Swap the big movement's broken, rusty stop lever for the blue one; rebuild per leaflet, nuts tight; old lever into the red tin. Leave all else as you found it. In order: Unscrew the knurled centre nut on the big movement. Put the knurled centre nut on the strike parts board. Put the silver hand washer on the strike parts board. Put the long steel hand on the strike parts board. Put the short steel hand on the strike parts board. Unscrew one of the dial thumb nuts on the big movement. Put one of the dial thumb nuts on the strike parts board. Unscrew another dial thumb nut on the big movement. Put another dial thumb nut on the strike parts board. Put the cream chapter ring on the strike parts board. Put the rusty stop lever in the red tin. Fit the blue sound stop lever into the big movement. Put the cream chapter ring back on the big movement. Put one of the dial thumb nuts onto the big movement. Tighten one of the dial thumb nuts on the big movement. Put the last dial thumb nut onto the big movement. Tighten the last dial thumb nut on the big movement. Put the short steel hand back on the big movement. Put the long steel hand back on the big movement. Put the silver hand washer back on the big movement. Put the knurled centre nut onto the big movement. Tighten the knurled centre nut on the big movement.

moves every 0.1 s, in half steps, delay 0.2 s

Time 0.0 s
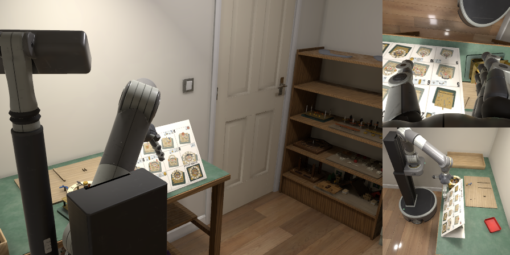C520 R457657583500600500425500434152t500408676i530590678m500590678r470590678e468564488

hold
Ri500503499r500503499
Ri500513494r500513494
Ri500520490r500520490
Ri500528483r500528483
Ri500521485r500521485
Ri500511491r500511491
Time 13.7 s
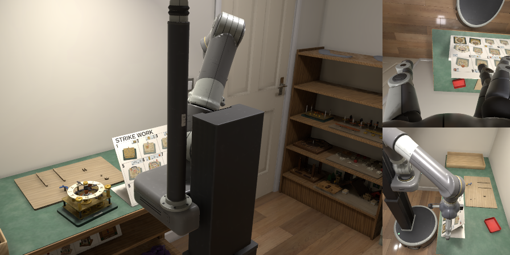C520 R525615652500600500424500435152t500407676i530622659m500590678r470622659e533521557

Re473494500
Re473494500
Re473494502
Re475496502
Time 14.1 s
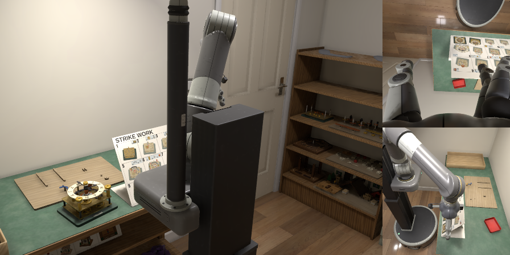C520 R525615652500600500424500435152t500407676i530622659m500590678r470622659e526520557

Re477496501
Re477496501
Re477498501
R498500500e477498503
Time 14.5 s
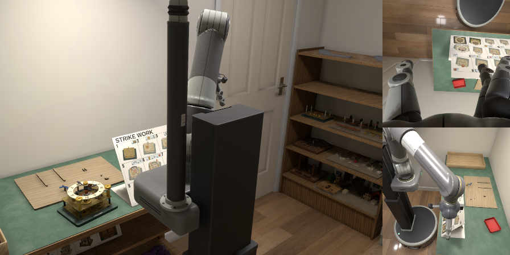C520 R525615652500600500424500435152t500407676i530622659m500590678r470622659e521518557

R491500494500506500500t500507500i500502498m500493500r500502498e477494495
R472498479500518500500t500512500m500488500
R453498463500532500500t500511500m500489500
R439498451500542500500t500509499m500490499r500503497
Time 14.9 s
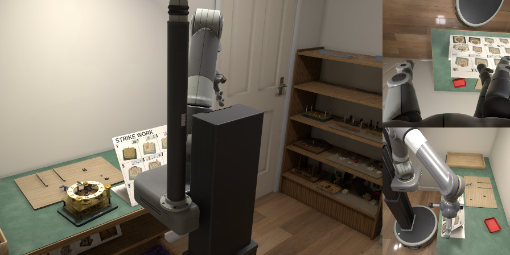C520 R523615651500600500421500438151t500412677i530622660m500585679r470622660e516518557

R429500445500548500500t500507499m500490499
R422500439500554500500t500507500m500489500
R417500434500558500500t500507500m500488500
R413498433500560502500t500507500m500488500
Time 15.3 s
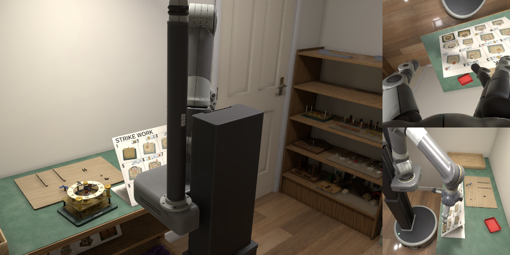C520 R509615640500600500405500468124t500423676i530621660m500571678r470621660e510513548

R413500433498560501500t500508500m500488500
R415500433498560501500t500508500m500488500
R413500433498560501500t500508499m500488500
R413500433500560502500t500509500m500488500
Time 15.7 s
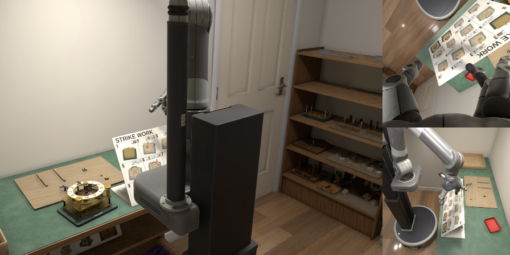C520 R490615625500600500401500514102t500431676i530621660m500556678r470621660e504510535

R415500433500560502500t500509500m500488500
R415500433498558501500t500510500m500488500
R412500435498558501500t500510500m500488500
R412500435500560502500t500510500m500488500
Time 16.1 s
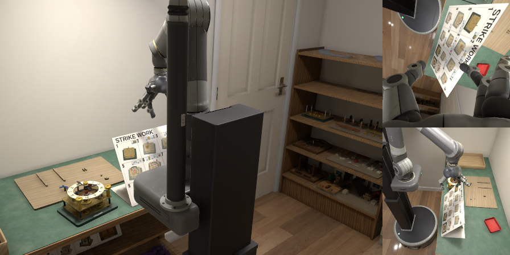C520 R471615610500600501418500557078t500441676i530621660m500542678r470621660e502509524

R412498435500560502500t500511500m500488500
R413500433500558502500t500512500m500495500
R412500435500558502500t500512500m500495500
R412500437498558501500t500512500
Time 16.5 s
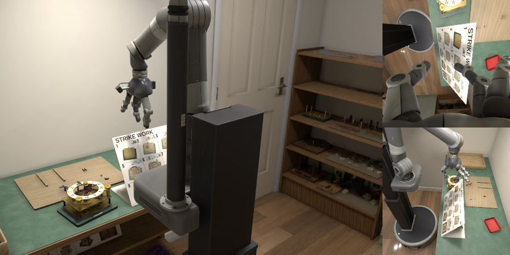C520 R451615595500600501452500588052t500452676i530621660m500528678r470621660e501508518

R412500437498558501500t500513500
R412500439500556502500t500513500
R410500438500556502500t500506498i500502498m500490497r500503497
R410500438500556502500t500503500i500503497m500499500r500504496
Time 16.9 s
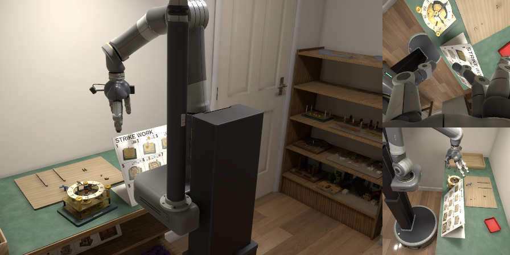C520 R432615581501600500495500600035t500467676i530621660m500525678r470621660e499508519

R409506448500548502500t500505499i500503497m500495499r500503497
R410516463500536502500t500502500i500505496m500505501
R423542478500524502500t500502500r500503497e458518574
R448576492m500504501r500503497
